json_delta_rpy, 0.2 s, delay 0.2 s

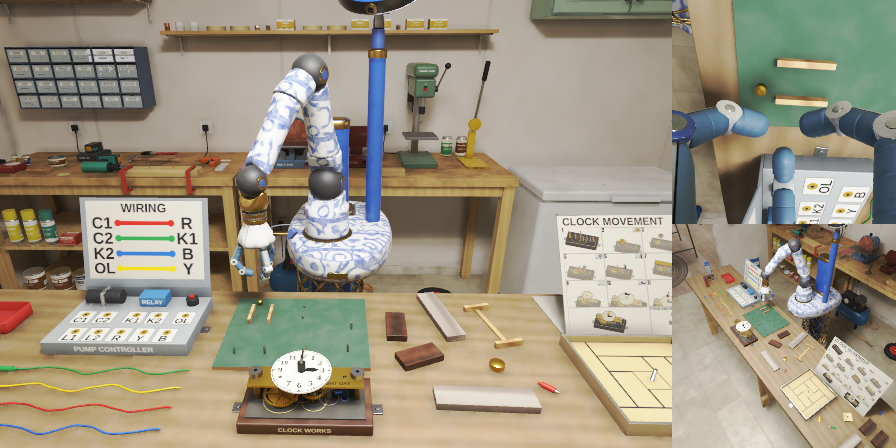R 355 -160 116, 2 0 -100, 91 -42 1, 27, tips 0 -21 133, 18 11 133, -19 10 133. Base. Camera 1315 72 651, -93 -3 -38, -3 100 0

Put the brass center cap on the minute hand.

{"arm": {"position": {"x": -4.3, "y": -2.3, "z": -20.5}, "rotation": {"roll": -0.2, "pitch": -0.1, "yaw": -1.7}}}
